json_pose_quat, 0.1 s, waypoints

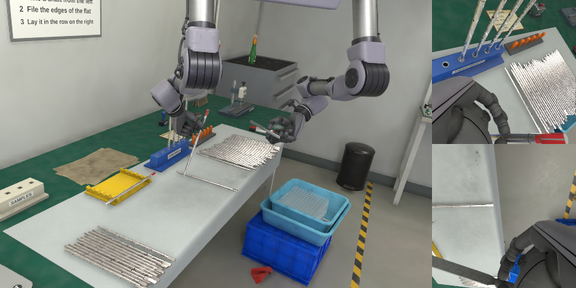R 118 -80 244, -21 98 0, -21 -4 -98, 0, tips 15 34 109, 21 52 110, 5 45 62, -12 43 55, -28 40 51. L 247 114 200, -12 -89 -44, -74 -22 64, 0, tips 12 -37 107, 21 -52 109, 5 -45 63, -12 -43 56, -28 -41 51. Base. Camera -938 417 646, 89 -27 -38, -24 -96 11
{"right": {"position": [0.118, -0.080, 0.244], "rotation": [0.692, -0.706, -0.001, 0.151], "gripper": 0.000, "thumb": [0.015, 0.034, 0.109], "index": [0.021, 0.052, 0.110], "middle": [0.005, 0.045, 0.062], "ring": [-0.012, 0.043, 0.055], "little": [-0.028, 0.040, 0.051]}, "left": {"position": [0.247, 0.114, 0.200], "rotation": [0.502, 0.761, -0.375, 0.169], "gripper": 0.000, "thumb": [0.012, -0.037, 0.107], "index": [0.021, -0.052, 0.109], "middle": [0.005, -0.045, 0.063], "ring": [-0.012, -0.043, 0.056], "little": [-0.028, -0.041, 0.051]}, "base": [0.000, 0.000, 0.000]}

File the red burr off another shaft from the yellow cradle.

{"right": {"position": [0.119, -0.080, 0.244], "rotation": [0.692, -0.706, -0.001, 0.149], "gripper": 0.001, "thumb": [0.018, 0.046, 0.102], "index": [0.020, 0.041, 0.101], "ring": [-0.012, 0.043, 0.056], "little": [-0.027, 0.040, 0.052]}, "left": {"position": [0.255, 0.091, 0.209], "rotation": [0.529, 0.731, -0.384, 0.196], "thumb": [0.020, -0.052, 0.099], "index": [0.020, -0.039, 0.099], "little": [-0.027, -0.040, 0.051]}}
